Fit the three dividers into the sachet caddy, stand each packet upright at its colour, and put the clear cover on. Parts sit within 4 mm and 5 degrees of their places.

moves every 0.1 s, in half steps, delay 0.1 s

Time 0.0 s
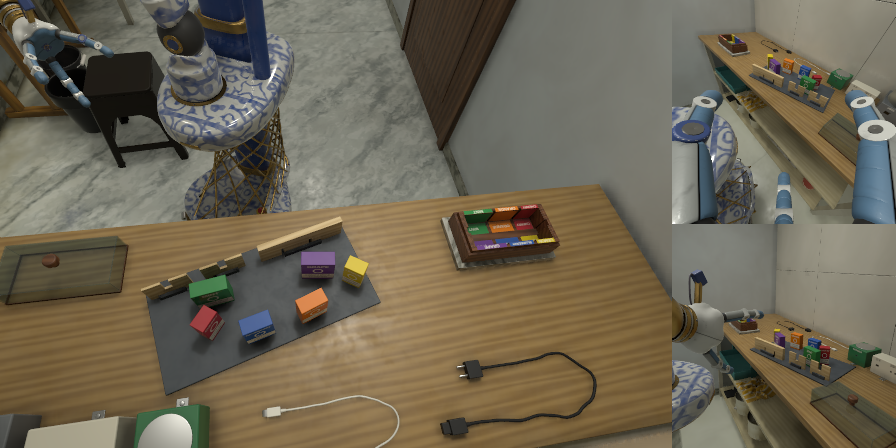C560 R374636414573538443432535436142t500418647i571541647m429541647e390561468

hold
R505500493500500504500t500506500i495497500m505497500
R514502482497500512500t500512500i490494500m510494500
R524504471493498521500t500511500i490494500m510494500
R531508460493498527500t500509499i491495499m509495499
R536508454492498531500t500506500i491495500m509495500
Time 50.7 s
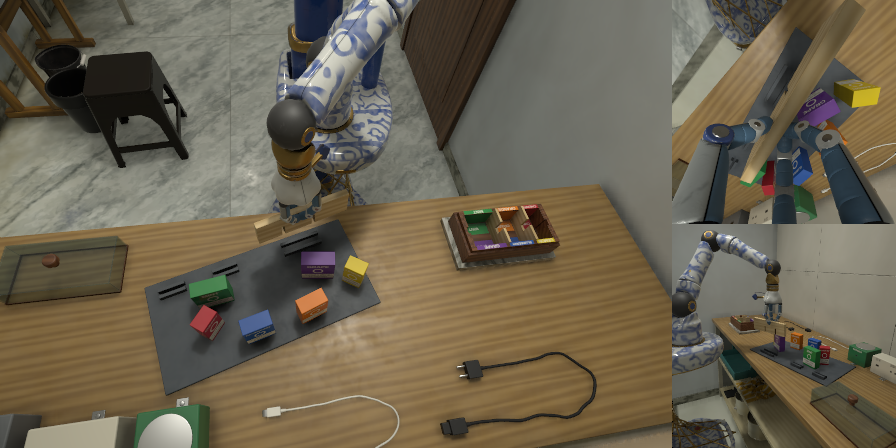C560 R494660346501600497545497411007t500478646i506504645m495504646e540572408

R542474500488468497500
R542484500488472497500
R538488500488476497500
R528492501492480498500
R517494499496488500500
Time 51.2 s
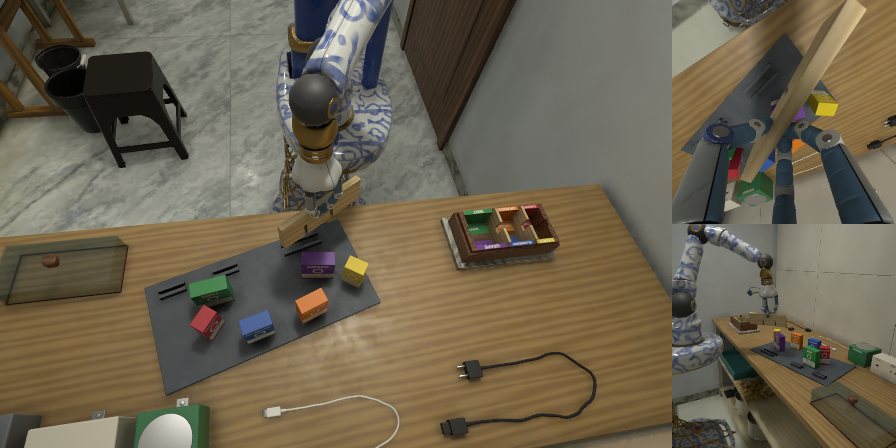C560 R505655345505599486565486426007t500478646i506504645m495504646e536565422

R507496500497494501500
hold
hold
hold
R512496500496492500500
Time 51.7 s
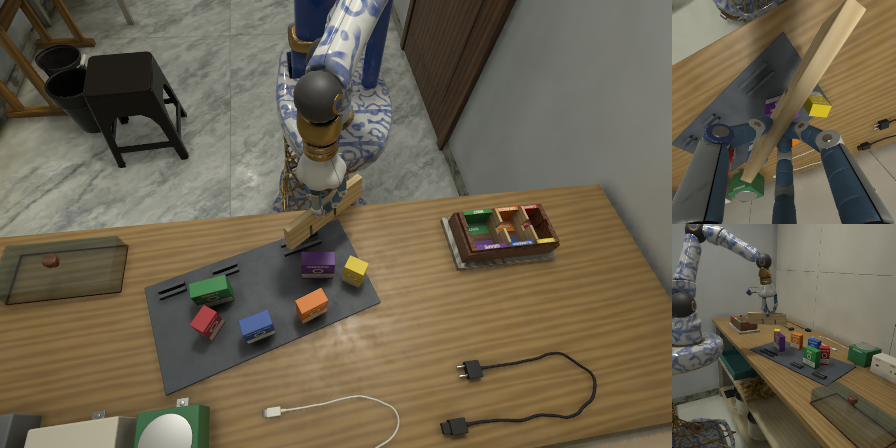C560 R506654345506599485568485429007t500478646i506504645m495504646e535564424

R523492500491484499500
R535488500488476500500
R543486498486470501500
R549486500483466501500
R551486501482466503500e472488542
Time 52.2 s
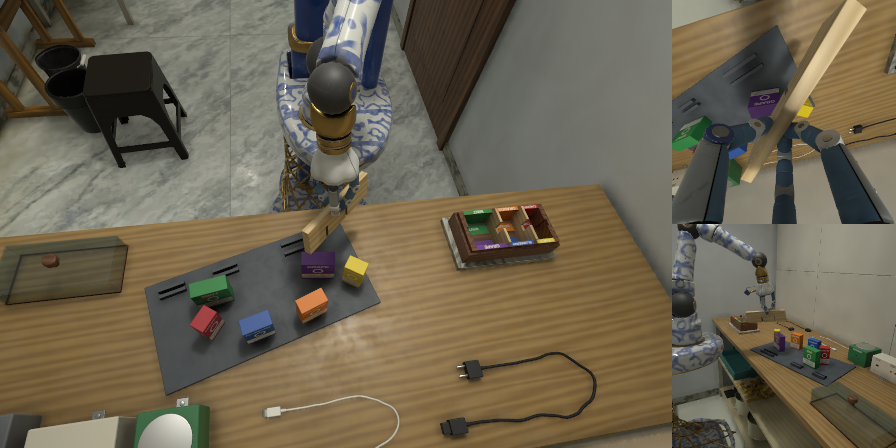C560 R515652345509597477581479445007t500478646i506504645m495504646e530561431

R551488501484466504500e487494537
R552488499482466506500e501498533
R553488502482466506500e510500530
R555488503484466507500
R555490503485466509500
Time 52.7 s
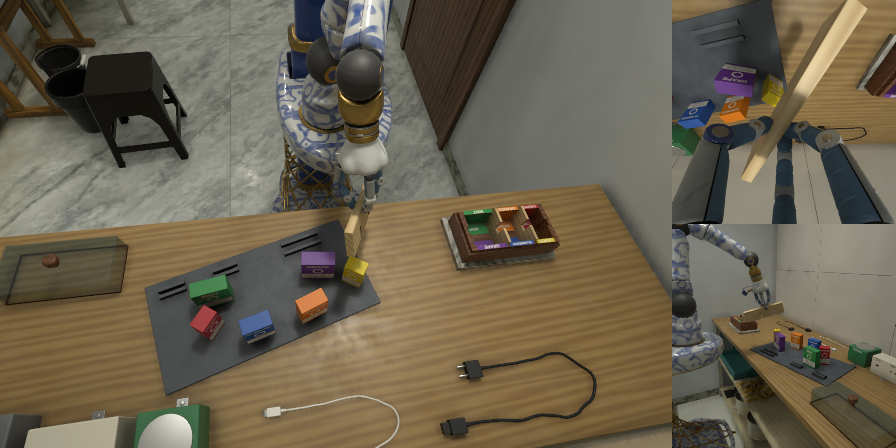C560 R529649344514593465594477476007t500478646i506504645m496504646e527559441

R556492501485466509500
R559492503487466511500
R559494503488466512500
R559496503487466513500e513504513
R561496504489466514500
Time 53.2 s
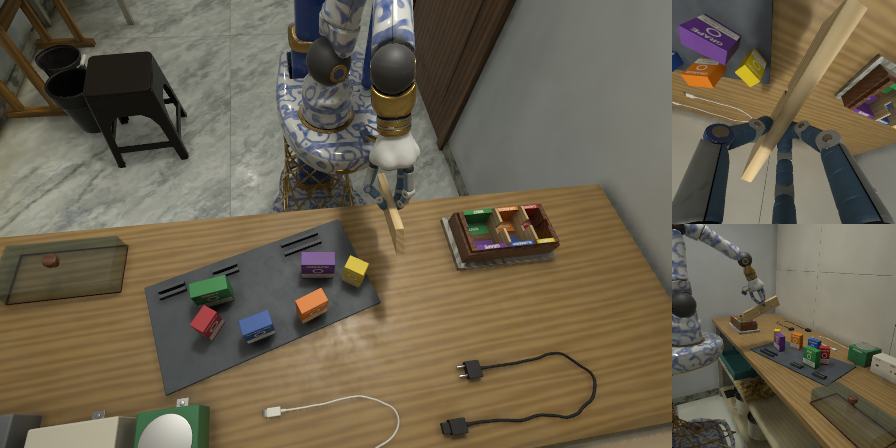C560 R544647345516589458599486509007t500478646i506504645m496504646e529559446

R562496505491466515500
R562498505492466514500
R562500505493466515500
R564502506495466516500e520506494
R566504507497468517500e529508494
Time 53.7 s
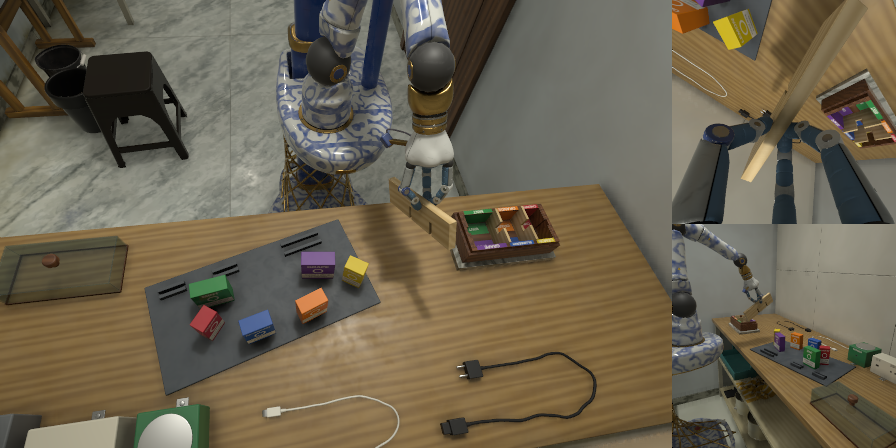C560 R561647346517589457592502540007t500478646i506504645m495504646e532560447

R568506508498466518500
R566506510500466519500
R566508510503466518500
R566510510506466518500
R566512510507468516500
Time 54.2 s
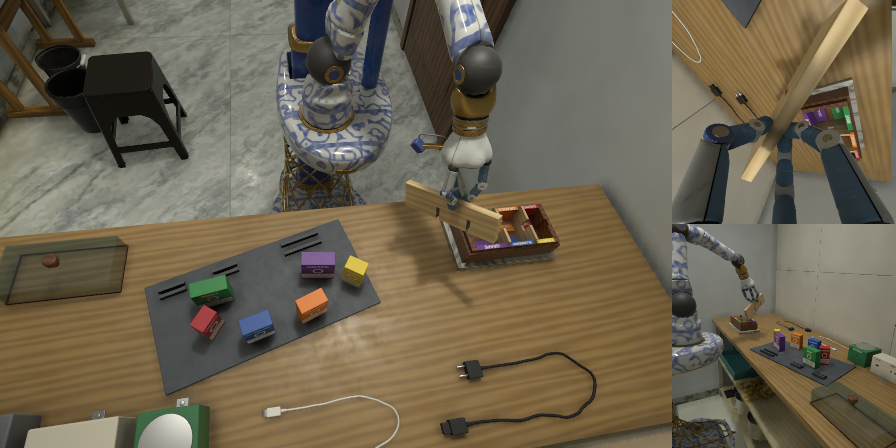C560 R578649348514591462574516566007t500478646i506504645m495504646e541563444

R566512510508468517500
R567512513509466515500
R567514513509466515500
R565514512511466516500
R568514511512468515500
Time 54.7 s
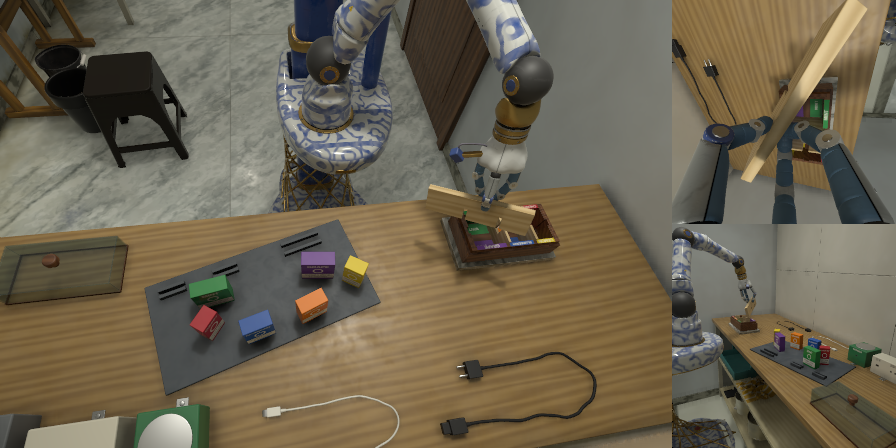C560 R596652352509596473547520586007t500478646i506504645m495504646e554570439

R566514510512468512500
R565514512512466512500
R565514512513466510500e552548473
R566514510514466508500
R566516510514466508500e547558465
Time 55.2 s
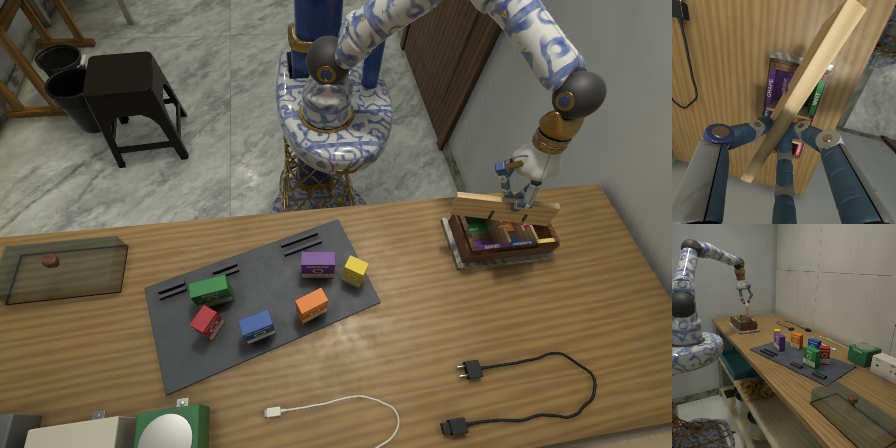C560 R614656355503599486517513598007t500478646i506504645m495504646e567580432

R564520511514466508500e545564464
R559530510512468507500e542566465
R542542507510478504500e533556476
R524546503506488501500
R511530502503494499500
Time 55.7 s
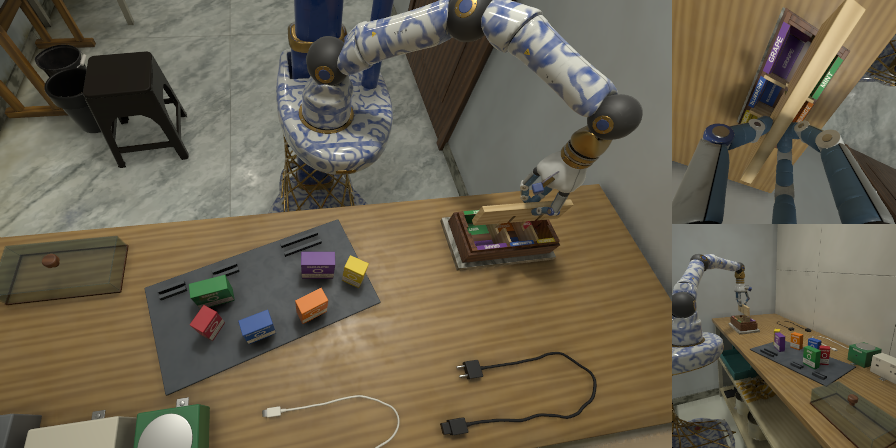C560 R629666358498600498490502599007t500478646i506504645m495504646e579599423

hold
hold
hold
hold
R499500502
R498504503499500502500
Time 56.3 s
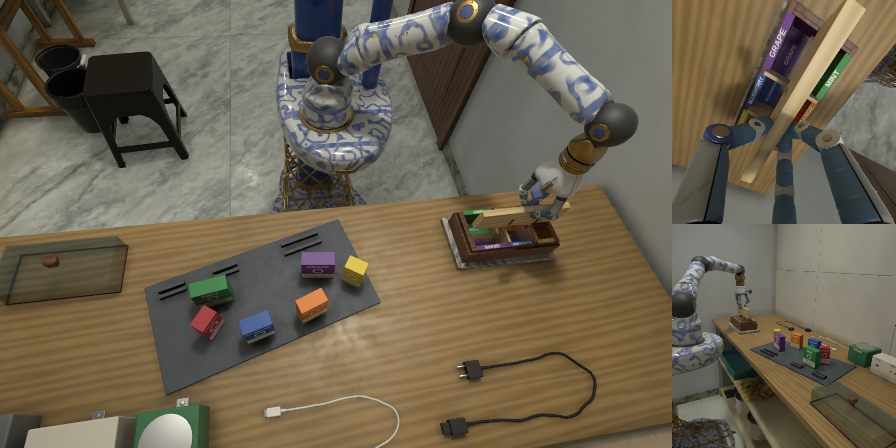C560 R629667358499600498489502599007t500478646i506504645m495504646e579599423

R498508503
R497510501499500502500
R498510499
R500510500
R499510502
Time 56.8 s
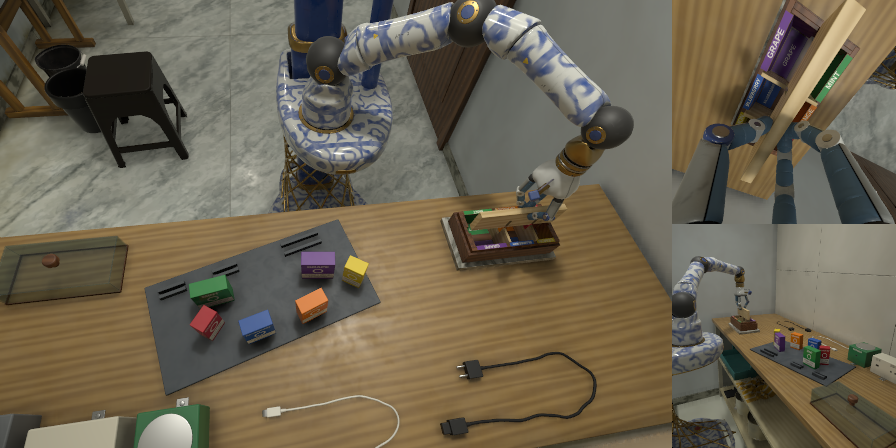C560 R629670358498600497489502599007t500478646i506504645m495504646e580600423

R499510502
R498510499
R498508499
R500504500
R500502500
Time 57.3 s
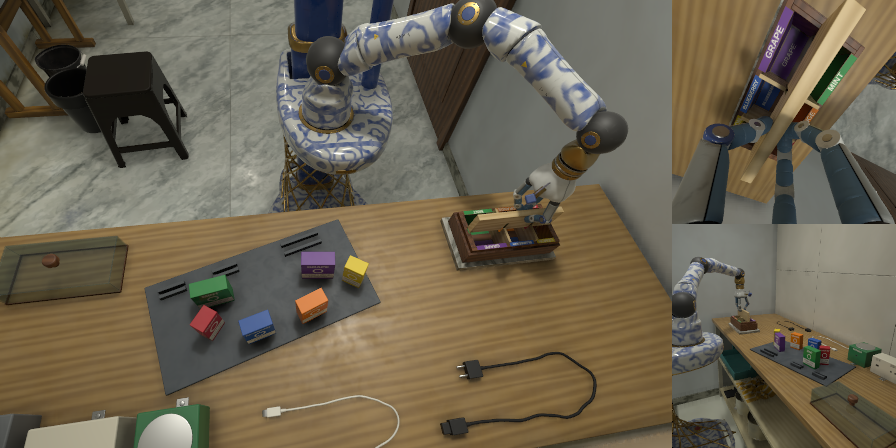C560 R628673358498600497489502599007t500478646i506504645m495504646e580600424

R500504500
hold
R500504500
R500506500
R498510499
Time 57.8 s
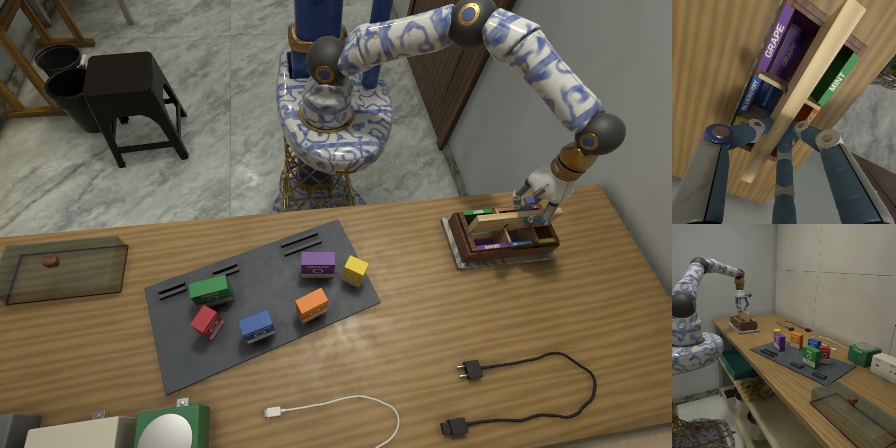C560 R629674358498600497489502599007t500478646i506504645m495504646e581601424

R498510499
R500510500
R500508500
R499506502
R499506502
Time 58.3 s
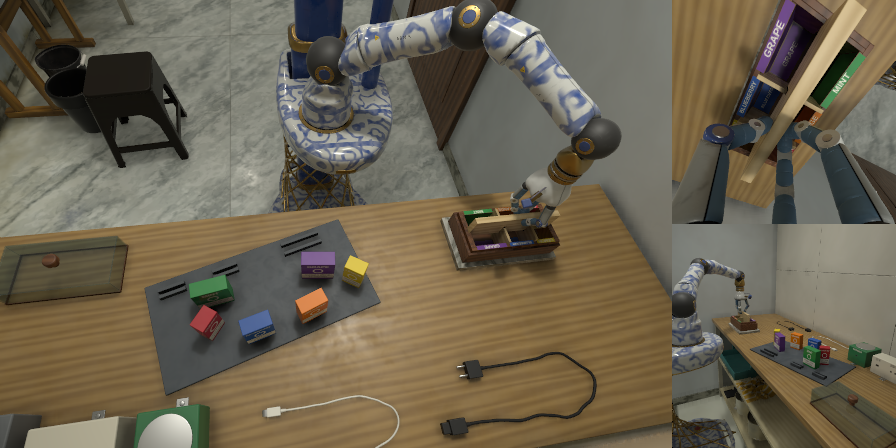C560 R629677358498600497489502599007t500478646i506504645m495504646e581602424

R500504500
R498504499
R498502499
R500502500
R500504500
